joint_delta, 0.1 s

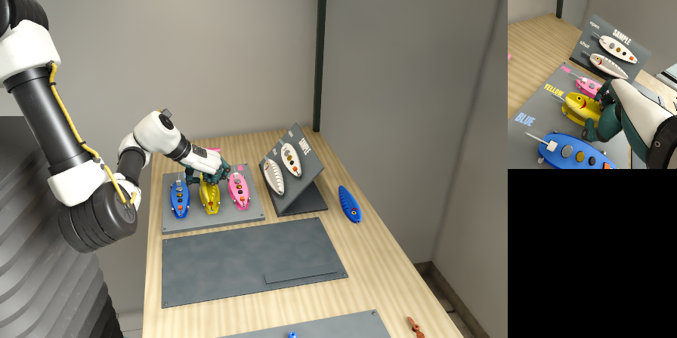R joints -27 23 117 -17 -78 94, 279 -407 42, 18 4 -98, 24 -97 0, 24, tips 16 20 107, 16 73 108, 7 44 66, -10 42 59, -21 41 53. Torso joints 430. Base. Camera -608 -618 646, 84 9 -53, 8 -100 -4

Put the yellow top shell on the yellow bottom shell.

R501493488494511497497t500502499i500497499m500500500r500501500l500500500 B500500500
